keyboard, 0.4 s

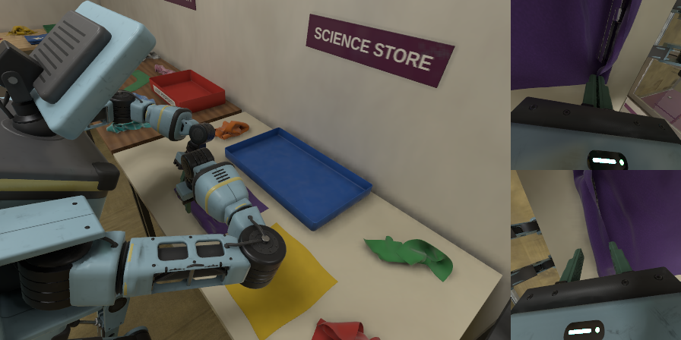R -174 657 651, -16 97 21, 80 0 60, 46. L -246 690 788, -37 89 -28, -72 -46 -52, 2. Base. Camera 714, 1 62 79, 100 -2 0

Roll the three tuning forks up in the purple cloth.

R> a1 f2
